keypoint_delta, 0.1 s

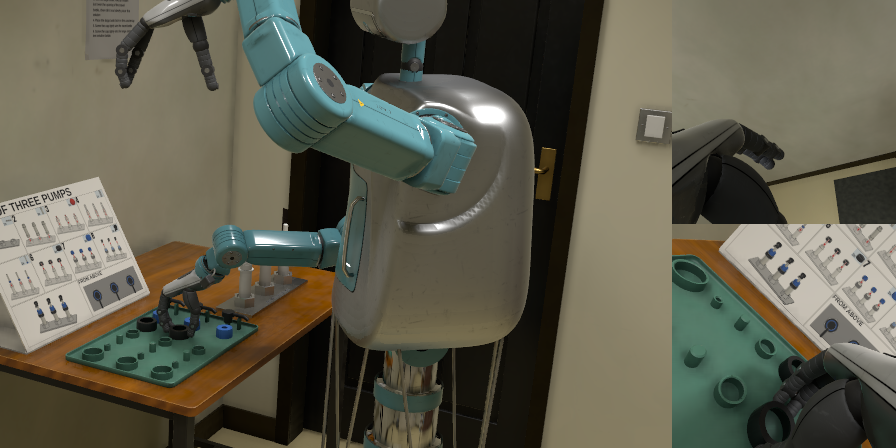R -280 738 1824, 0 100 0, -92 0 40, 38, tips 15 18 125, 21 73 126, 4 70 126. L -221 156 1294, 0 100 0, 99 0 11, 96, tips 15 12 123, 21 -106 124, 4 -106 125. Base. Camera 761, 2 26 97, 100 -7 0

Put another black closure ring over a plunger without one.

R500500500485500507515500493t501510498i500493498m500501499 L500500500 B500500500
